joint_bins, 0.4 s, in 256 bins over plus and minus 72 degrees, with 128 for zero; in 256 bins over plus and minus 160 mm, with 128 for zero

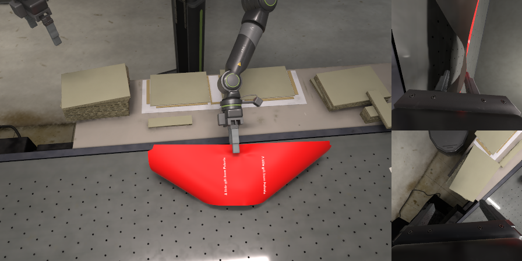R joints 58 -21 61 -6 -116 27, 590 57 320, 0 0 -100, 0 100 0, 110. L joints -9 38 71 -27 -27 -7, 431 661 89, 62 61 -50, 35 35 87, 36. Torso joints 945. Camera 866 872 919, -42 -35 -84, -64 77 0

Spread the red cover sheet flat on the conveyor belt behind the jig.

128 128 128 128 128 128 255 117 128 148 131 117 126 82 128
